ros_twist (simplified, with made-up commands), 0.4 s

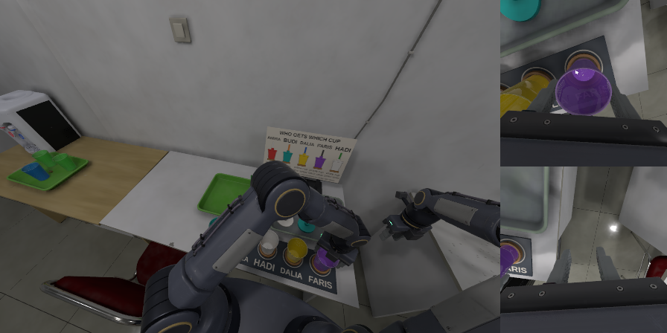R 447 -409 163, -1 0 -100, 25 -97 0, 38. L 338 -202 102, 0 0 -100, -42 -91 0, 75. Base. Camera 52 20 789, 69 19 -70, 27 -96 0

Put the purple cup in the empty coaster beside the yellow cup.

right_twist: {linear: {x: 0.000, y: 0.000, z: 0.000}, angular: {x: 0.00, y: 0.00, z: 0.00}}
right_gripper: {position: 0.038}
left_twist: {linear: {x: 0.002, y: 0.000, z: -0.006}, angular: {x: 0.00, y: 0.00, z: 0.00}}
left_gripper: {position: 0.088}
cmd_vel: {linear: {x: 0.000, y: 0.000}, angular: {z: 0.000}}
